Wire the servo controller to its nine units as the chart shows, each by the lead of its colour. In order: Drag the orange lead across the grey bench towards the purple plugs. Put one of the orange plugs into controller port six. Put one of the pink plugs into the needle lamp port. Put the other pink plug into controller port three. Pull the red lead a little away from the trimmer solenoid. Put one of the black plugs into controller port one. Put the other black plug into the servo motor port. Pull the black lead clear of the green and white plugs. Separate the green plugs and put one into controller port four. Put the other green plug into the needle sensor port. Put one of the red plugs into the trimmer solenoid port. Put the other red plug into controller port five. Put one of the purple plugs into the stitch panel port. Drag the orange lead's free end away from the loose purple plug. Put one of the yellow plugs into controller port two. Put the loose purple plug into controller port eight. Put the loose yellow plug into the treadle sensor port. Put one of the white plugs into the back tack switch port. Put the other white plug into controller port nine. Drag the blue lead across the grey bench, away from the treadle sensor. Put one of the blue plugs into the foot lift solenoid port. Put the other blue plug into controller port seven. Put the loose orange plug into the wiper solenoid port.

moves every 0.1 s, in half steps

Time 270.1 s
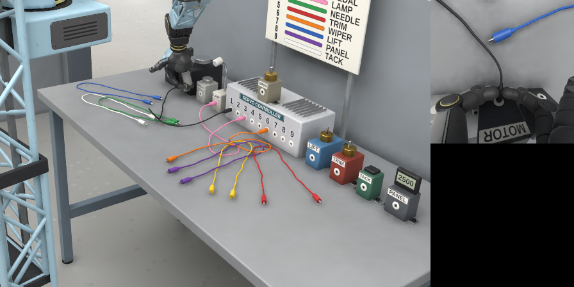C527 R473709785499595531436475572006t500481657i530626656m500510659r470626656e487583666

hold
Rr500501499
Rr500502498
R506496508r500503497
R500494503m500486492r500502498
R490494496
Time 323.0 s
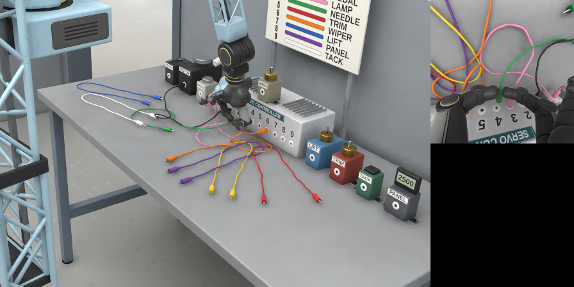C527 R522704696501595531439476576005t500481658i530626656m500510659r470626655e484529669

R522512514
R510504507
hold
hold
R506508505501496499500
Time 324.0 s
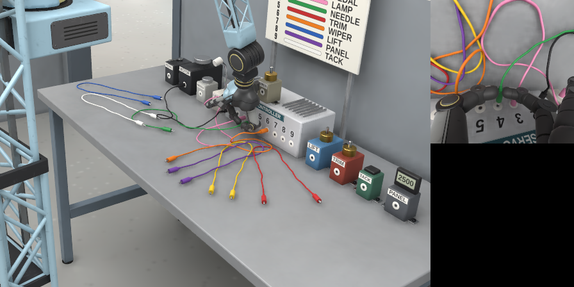C527 R528708700500595532435475572005t500481658i530626656m500510659r470626655e486535668

hold
hold
hold
R503502503
R504504504
R504504504
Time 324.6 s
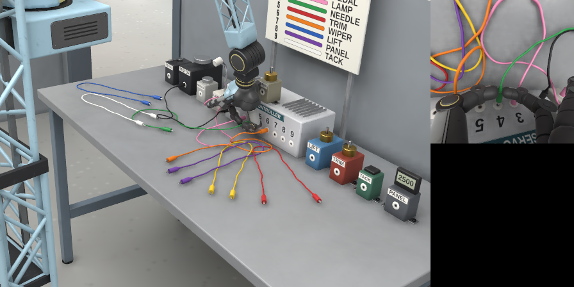C527 R529708700500595532435476572005t500481658i530626656m500510659r470626655e486535668

R504502504
R506502505
R509500508
R512498511
R516496512
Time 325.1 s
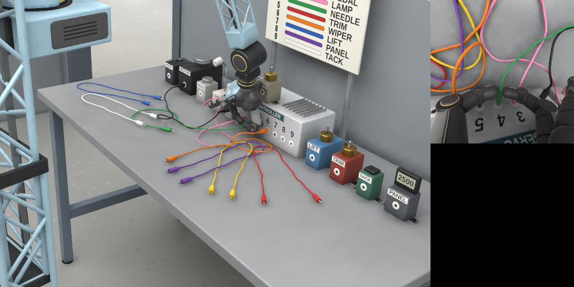C527 R531708702500595532435476572005t500481658i530626656m500510659r470626655e486536669

R518498513
R521496516
hold
R513498512
hold
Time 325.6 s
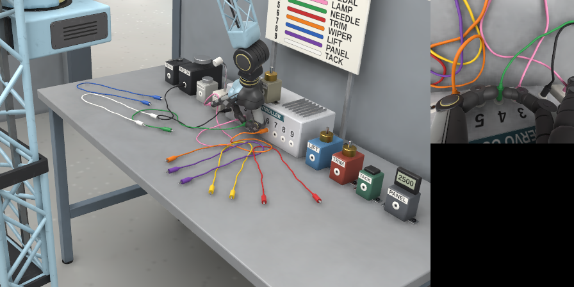C527 R532708703500595532436475573006t500481658i530626656m500510659r470626655e486537669

hold
R506500505t500502500i500499501m500506501r500498502
R501500501t500501500m500510501
R499500499m500511501
R494502497500500500500r500498502
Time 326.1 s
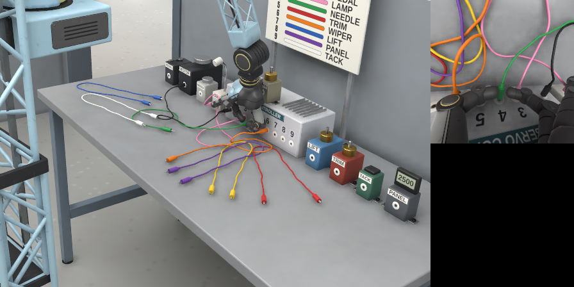C527 R532708702500595532435476572014t500481658i530625657m500518660r470625657e486537669

R488502492503506497500t500499500m500501500r500498502e520490481
R482504487505510494500m500498500r500500501e521482476
R482502481507512493500e503488494
R488500486504508493500m500498500r500501499e489496509
Re490496508
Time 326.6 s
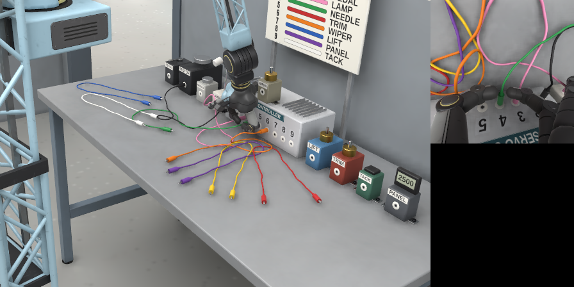C527 R529708700508593536439476576014t500480658i530625657m500517660r470623659e488534667

hold
Rr500504497
hold
Rr500503497
Rt500502500m500498500r500501499
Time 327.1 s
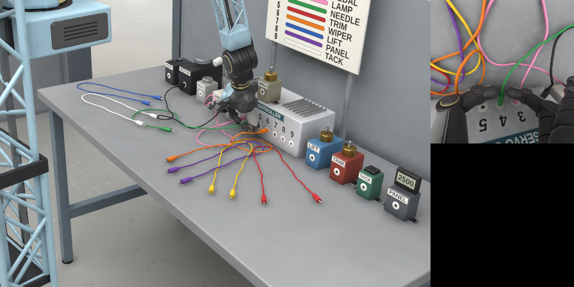C527 R529708700508593536439476576013t500480658i530625657m500517660r470625656e487534667

R501502501t500505500m500495500
R502502504
R502502504t500505500m500495500
R503500503t500504500m500495500
R504498501t500499500m500495500
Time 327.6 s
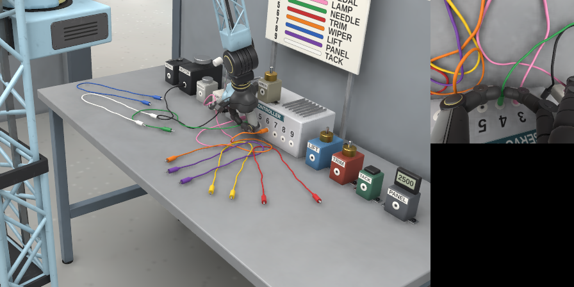C527 R530709700508593535439476576003t500486658i530625657m500512661r470625656e488535667

R506496503t500503498i500498502m500494497r500498502
R509496505t500509494i500494505m500484490r500493506
R510498507t500516490i500493506m500477484
R512498508t500516490i500493506m500476483r500493506
R512498511i500492506r500492506
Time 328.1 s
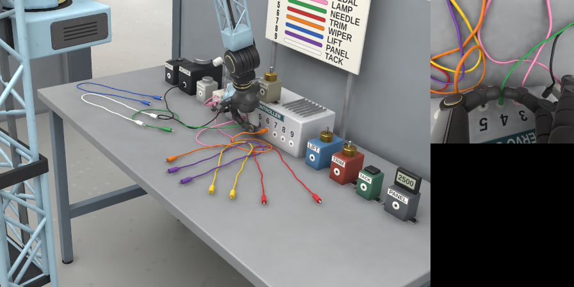C527 R531709700508593535439476576000t500486657i530619662m500510660r470618663e489535666

R512496511i500492506r500492506
Rt500515491i500492506r500492506
Ri500492505r500492505
Ri500492505r500492505
hold
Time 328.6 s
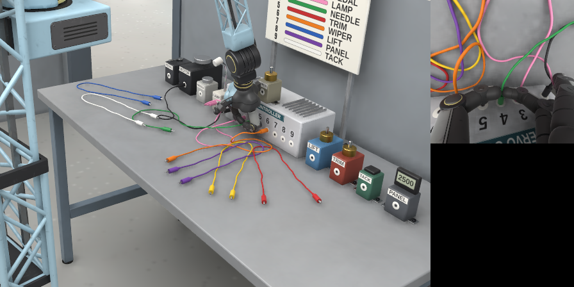C527 R531709701508593535439476576000t500486657i530607670m500510660r470609669e489535666

Ri500493504r500492505
R506496505500502500500
Ri500494503r500492505
Rt500516490i500495503r500494503
hold
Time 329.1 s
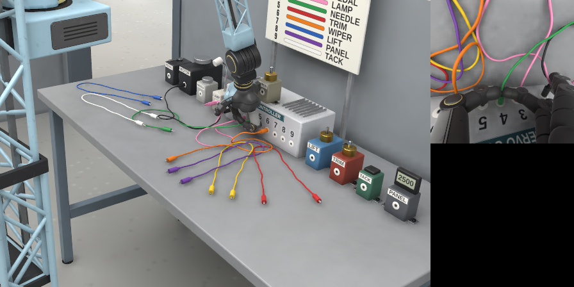C527 R531708701507593536439476575000t500486658i530602673m500510660r470606671e489535666

Ri500495502
Ri500496502r500494503
R504498504t500511493i500502499m500482488r500499501
R501500501t500501497i500515491m500497495r500508495
R500500500t500491500i500516490m500510499r500511493
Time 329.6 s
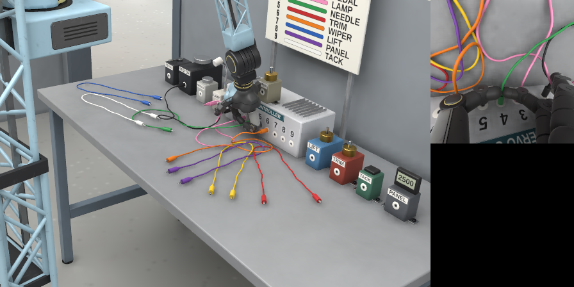C527 R531709701507593536439476575002t500486657i530608670m500511659r470608670e489535666

Rt500489501i500516489m500513500r500512492
R494486497t500488501i500512490m500514501r500511492
R487468491t500493501i500509492m500507502r500509493
R469444478t500498500m500502501r500508492
R450428466500502500500r500505495
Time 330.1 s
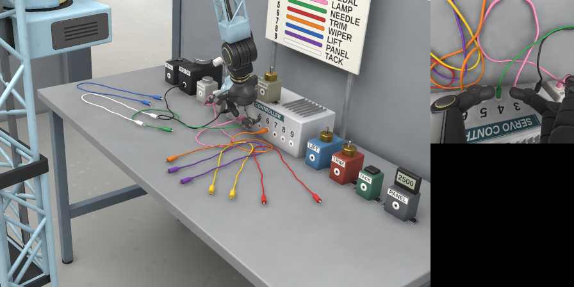C527 R527700698508593536440476576025t500475658i530624657m500523660r470622660e487528666

R426438471497512500500m500499500
R407462487496524499500r500503497
R400484501494532497500r500503497
R401494511494534497500r500503497
R404500514491538498500r500503497
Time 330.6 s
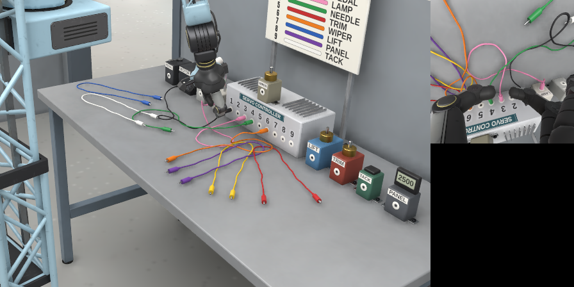C527 R504693696517594529459480589024t500475658i530625657m500523660r470620661e463516679

R403504518491540498500r500503497
R399506522491542498500r500503497
R394510523491546498500r500503497
R388512526490548499500r500503497
R394520525490546499500r500503497
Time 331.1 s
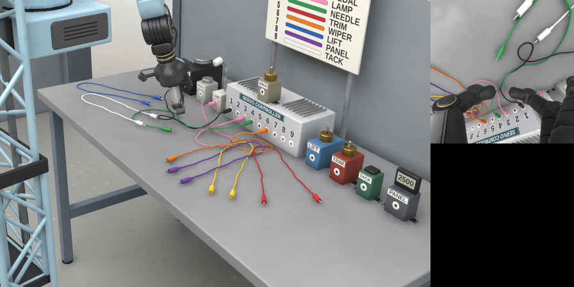C527 R477695701527596513498487599024t500475658i530625657m500523660r470617664e429517691

R408528522492538500500r500503497
R436536515494526500500r500504496
R469534507497512500500
R492528500497504500500r500506495
hold
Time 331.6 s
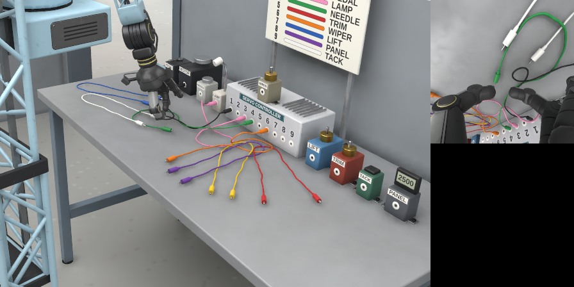C527 R467703704528596504515491598024t500475658i530625657m500523660r470616664e413525696

hold
Rr500505496
Rr500505496
R501506499r500505496
R501518496501496501500r500505496
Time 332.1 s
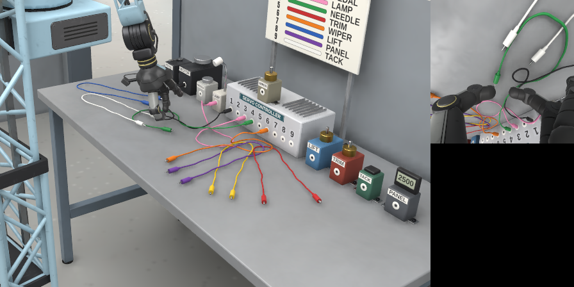C527 R467703703528596504515491599024t500475658i530625657m500523660r470622659e413526696

R501530493501494501500
R502542491500492500500
R502546491500492500500r500502498
R501546493500494500500
R501538496
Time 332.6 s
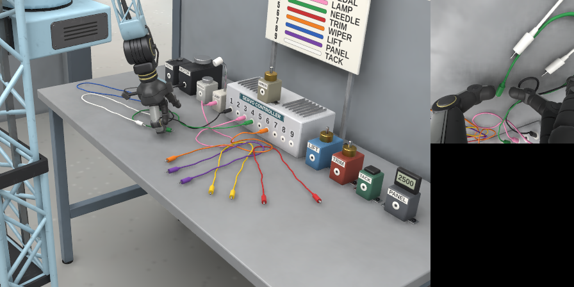C527 R467714702527596506509491599024t500475658i530625657m500523660r470623659e415536698

R500526500
R500514500
hold
hold
Rt500498503
Rt500498504
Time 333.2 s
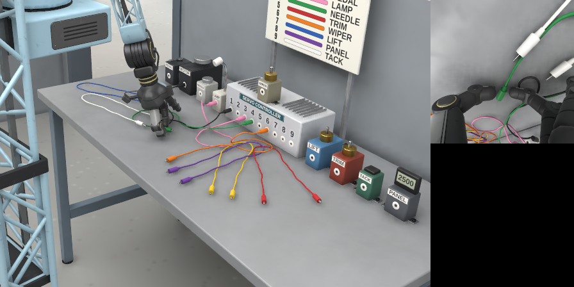C527 R467716701527596505509492599023t500477656i530625657m500523660r470623659e416539698

Rt500501503m500496500r500502498
R499504501t500502502m500495500
R499504501503500500500t500503502m500495500
R500508503m500495500
Rt500502502m500495500
R500510503t500502502m500495500
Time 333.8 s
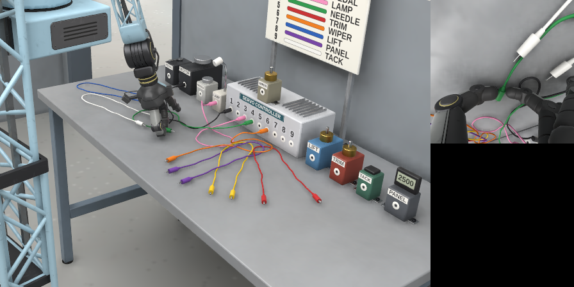C527 R467716701527596506509492599013t500480656i530625657m500516660r470622659e416538698

Rm500495500
Rt500497502m500499500
R500508503t500503499i500496503m500490495r500501499
Rt500509496i500493506m500481489r500497502
Rt500514494i500493506m500476484r500493505
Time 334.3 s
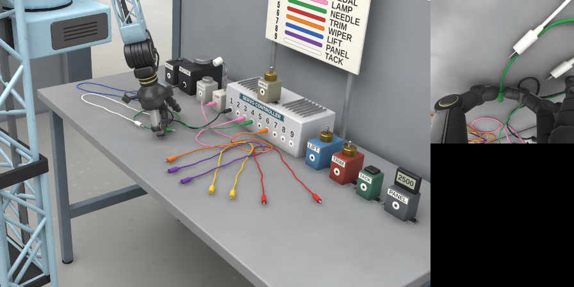C527 R467716701527596506509492599007t500481655i530622659m500511659r470620661e416539698

Ri500492506m500478486r500492506
Rt500514494i500492506m500478486r500494504
Ri500492506r500498502
Rt500514494i500492505
R501504501i500492505m500477486r500502499
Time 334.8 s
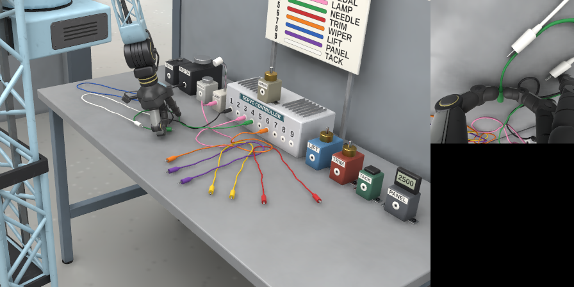C527 R467716701527596507509491599006t500482655i530615665m500511659r470608670e416539698

R500500500
R500498500t500515493i500492505m500476485
hold
Rt500516492i500492505m500476484
hold
R501504499i500492505m500475483
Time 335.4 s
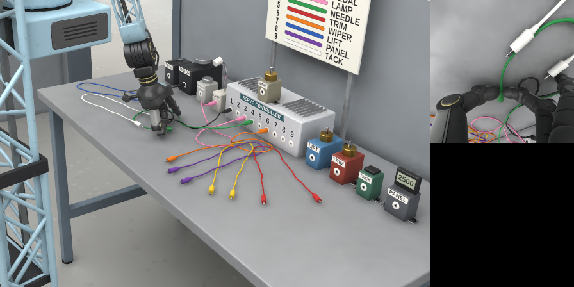C527 R467716702527596507509490599005t500483657i530611667m500511660r470607671e416538698

R501508499
R501510499
R501512499
hold
hold
Rt500512494i500513490m500474483r500506496
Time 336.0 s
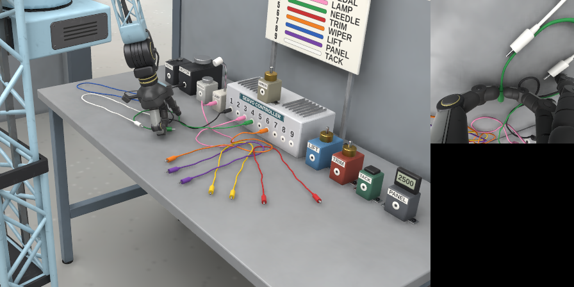C527 R467716702527596508509490599005t500483657i530611667m500511660r470607671e417538698

hold
Ri500513490
Ri500511490r500505496
Ri500506495r500505496
Rt500509496i500503498r500505496
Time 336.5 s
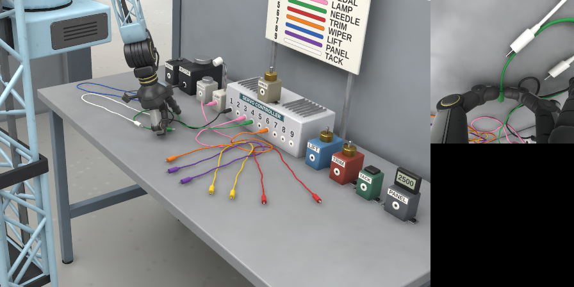C527 R467716702527596506509491599005t500483657i530628654m500511660r470613667e416538698

hold
hold
R500512497
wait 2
Rr500505496
hold
Rr500505496
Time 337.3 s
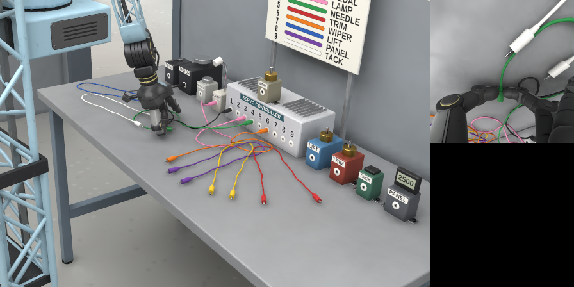C527 R467716702527596506509491599005t500482657i530627655m500511660r470617664e416538698

Rr500505496
Rt500507497r500505495
Rr500505495
hold
hold
hold
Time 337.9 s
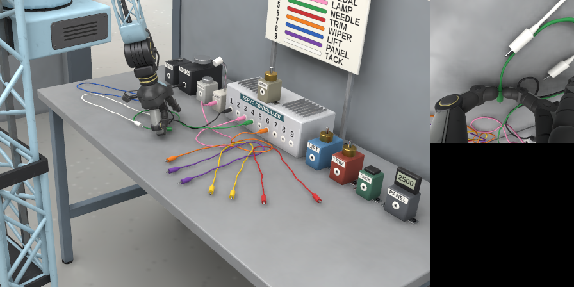C527 R467716702527596506509491599006t500481656i530627655m500509660r470619662e416538698

hold
Rt500506498
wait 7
R500492494
R500470494
R501430499
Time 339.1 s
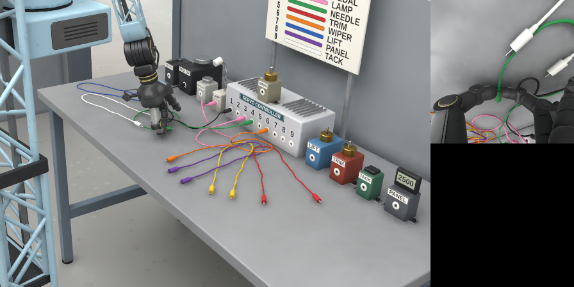C527 R467714701527596506509491599006t500478658i530627655m500507660r470619662e416536698

R501398499t500508497
R508380500500498500500
R515376498500496500500t500508497
R532376497501494501500t500508497
R549382496501490501500
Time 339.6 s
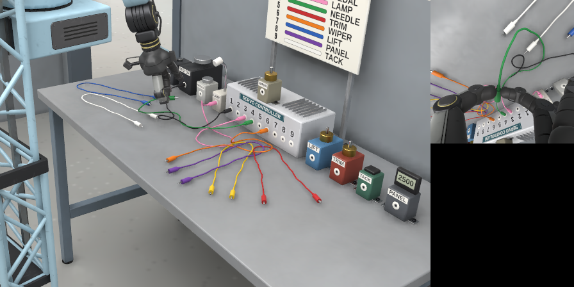C527 R470684701527596509506489599005t500477658i530627655m500506660r470619662e419507689

R570392493501486501500t500507498
R583404494503482503500
R588426495504480504500e605430431
R589448499504480504500
R584480508504480504500
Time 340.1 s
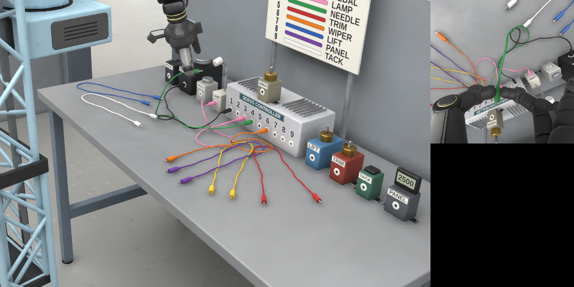C527 R489662700523596516490486599006t500476659i530627655m500505659r470619662e441486672

R575532521506480503500
R553584534506482503500
R522610550503484503500e545604543
R496608561503484503500e521606548
R471596574506480503500e509596543
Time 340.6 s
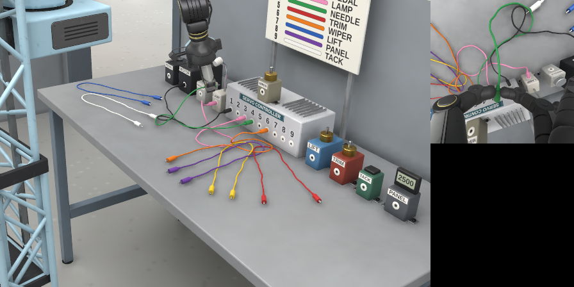C527 R500681711517596522474483595006t500476659i530627655m500505659r470619662e460504675

R458580586507476504500e506582535
R445564594507474504500e506570527
R436552595507474504500e507560519
R426540592507472507500e508550512
R421534591507472507500e515550508
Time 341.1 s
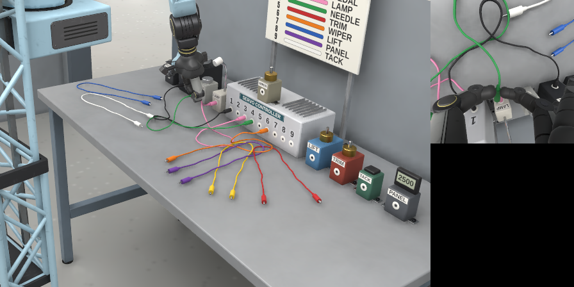C527 R486697734508595529454477586006t500476659i530627655m500505659r470619662e463522681

R421530591507472507500
R444530587505476507500
R493534574503484505500
R534532558
R541524535
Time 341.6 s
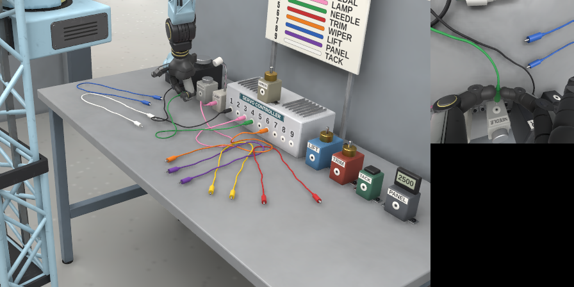C527 R478705755499595532441473576006t500476659i530627655m500505659r470619662e478539676

R525512520
R509506508
hold
R501502499
hold
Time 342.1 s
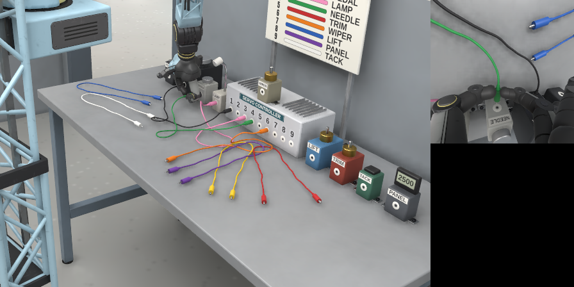C527 R481707758498594533441472576006t500476659i530627655m500505659r470619662e483544673

R503502503500498497500
R509506508497492495500
R511510512495490493500
R515506511
R513500509
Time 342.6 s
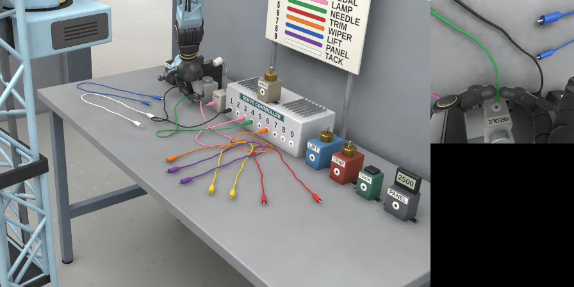C527 R483709760500595531437476573006t500476659i530627655m500505659r470619662e483548673

R509498505
R506500503
hold
hold
hold
R500502503
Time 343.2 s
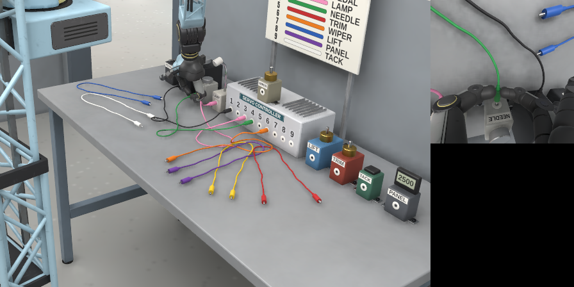C527 R485708761500595531437476573006t500476659i530627655m500505659r470619662e484549672

R502504504
R503504505
R504502504
R506500505
R507500507
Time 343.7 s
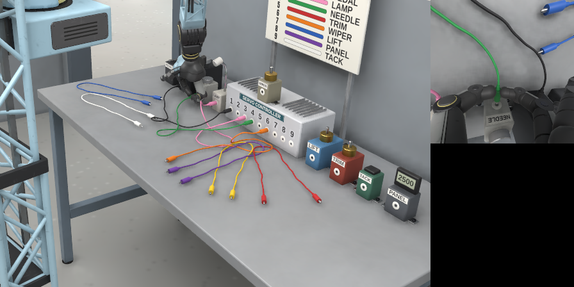C527 R486709762500595531437476574006t500476659i530627655m500505659r470619662e485551672

R510498509500498500500
R513496512500496500500
R518496513
R518496513
R513498509500498500500
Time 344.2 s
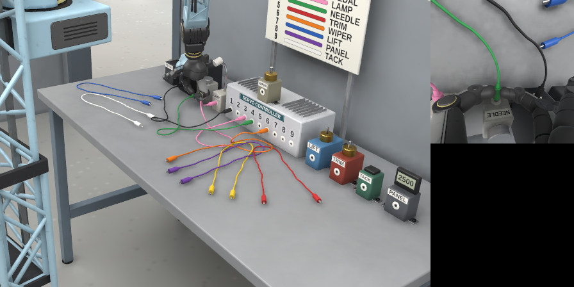C527 R488709764499595531435476572006t500476659i530627655m500505659r470619662e487553670

hold
Rt500508498
Rt500507498
hold
hold
R509500508
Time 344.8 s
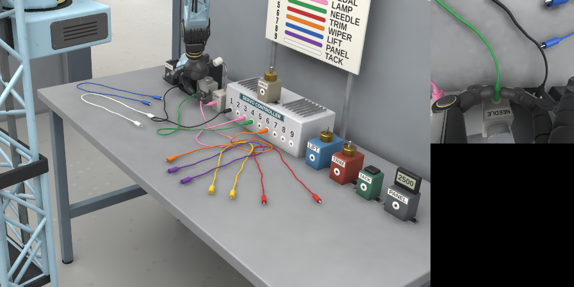C527 R488709764499595531434476572006t500475659i530627655m500504659r470619662e488553670

R510502509
hold
R512502511
hold
hold
R506500505t500505499m500488491r500502498
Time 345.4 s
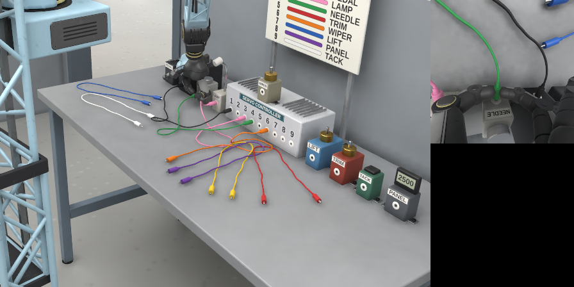C527 R488709764499595531434476572006t500475659i530627655m500504659r470619662e488554670

R500500500t500501500m500498499r500501499
R499500499t500499500m500501500r500501500
R497502497500502500500
R492504490503506497500t500499500m500501500
R491504484505510494500t500498500m500501500r500500501
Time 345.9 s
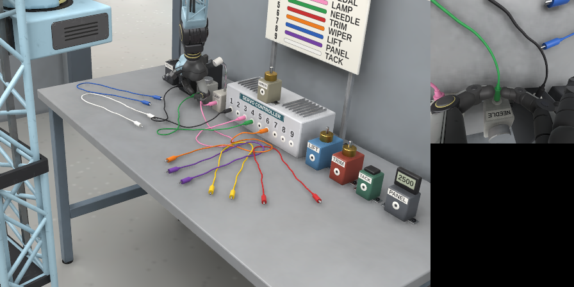C527 R487709763502594533436476573009t500474659i530627655m500506659r470619662e485551672

R486506479507512493500t500496500m500503500r500497502
R490502481507510493500m500503499r500498502
R497496489504506496500t500498500r500501500
Rt500501500m500501500
Rt500503500i500499501m500502501r500506495
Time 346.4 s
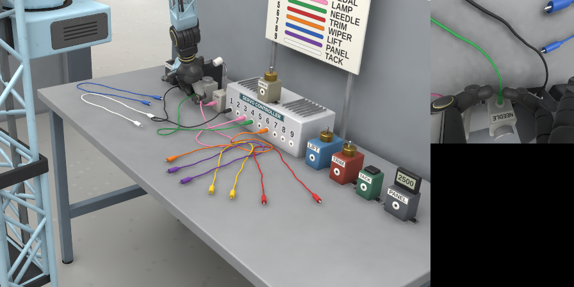C527 R486709759507593536439475576015t500471659i530627655m500510659r470618663e469542682

Rt500505499m500506501r500506495
Rt500506500m500507501
Rt500506500i500499501r500504496
Rt500505500r500503497
R499500499t500504499i500499501
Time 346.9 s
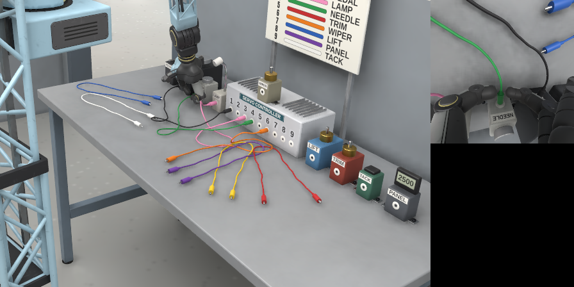C527 R486709760507593536439476576015t500478658i530626656m500516660r470621661e468542682

Rr500505496
Rt500502500
hold
Rr500501499
R500502500t500503500m500497500
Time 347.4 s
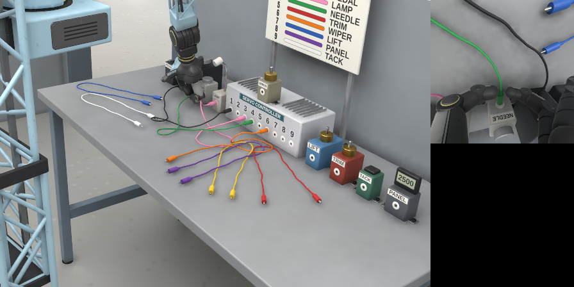C527 R485709759507593536439476576013t500481658i530625657m500517660r470625657e468542682

R503504500t500505500m500495500
R504506501m500495500
Rt500504500m500495500
R503500500t500504500m500495500
R504496501t500499500m500499500
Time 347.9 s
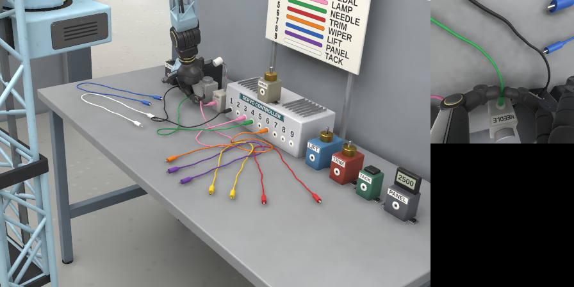C527 R486710760507593536439476576002t500486658i530625657m500511661r470625657e469543682

R507496504t500505497i500498502m500491495r500497503
R509498505t500511493i500494505m500481488r500494506e518504489
R509498508t500516490i500491508m500475483r500493506e519510490
R512498508t500516490i500491507r500492506e518506489
R513496509i500492506r500492506e517506491
